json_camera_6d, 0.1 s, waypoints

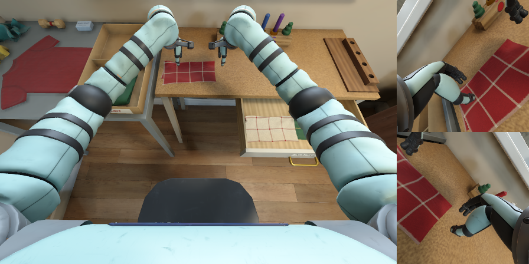R 100 -310 595, 0 42 91, -6 -91 42, 37, tips 13 15 104, 18 64 106, 3 64 105. L -84 -311 595, 0 42 91, -4 91 -42, 36, tips 13 -15 104, 18 -64 106, 3 -64 105. Base. Head 0 55. Camera 1257, 0 -37 -93
{"right": {"position": [0.100, -0.310, 0.595], "rotation": [-0.998, 0.058, -0.023, -0.062, -0.906, 0.419], "gripper": 0.037, "thumb": [0.013, 0.015, 0.104], "index": [0.018, 0.064, 0.106], "middle": [0.003, 0.064, 0.105]}, "left": {"position": [-0.084, -0.311, 0.595], "rotation": [0.999, 0.036, -0.014, -0.038, 0.906, -0.421], "gripper": 0.036, "thumb": [0.013, -0.015, 0.104], "index": [0.018, -0.064, 0.106], "middle": [0.003, -0.064, 0.105]}, "base": [0.000, 0.000, 0.000], "head": [0.002, 0.961]}

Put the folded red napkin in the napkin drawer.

{"right": {"position": [0.101, -0.310, 0.595], "rotation": [-0.998, 0.056, -0.026, -0.062, -0.906, 0.419], "gripper": 0.036, "thumb": [0.013, 0.015, 0.104], "index": [0.018, 0.064, 0.105], "middle": [0.003, 0.064, 0.105]}, "left": {"position": [-0.083, -0.311, 0.595], "rotation": [0.999, 0.037, -0.011, -0.038, 0.910, -0.414], "gripper": 0.036, "thumb": [0.013, -0.014, 0.104], "index": [0.018, -0.064, 0.106], "middle": [0.003, -0.064, 0.105]}, "base": [0.013, 0.051, 0.000], "head": [-0.004, 0.961]}
